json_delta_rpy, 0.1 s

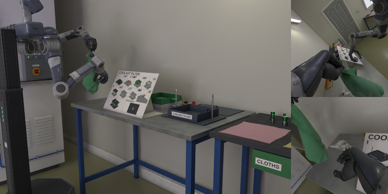R 419 -216 1062, -6 71 -71, 100 8 0, 29, tips 15 25 125, 21 69 125, 4 69 125, -12 69 122, -28 71 109. L 499 -18 1277, -3 -34 -94, 8 94 -34, 0, tips 18 -46 121, 22 -52 126, 5 -42 123, -12 -47 122, -27 -49 109. Base. Camera -669 -1868 1270, 68 71 -17, 72 -69 -1

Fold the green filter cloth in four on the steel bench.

{"right": {"position": {"x": 0.3, "y": -0.1, "z": -0.2}}, "left": {"position": {"x": 0.4, "y": -0.2, "z": -0.2}}}
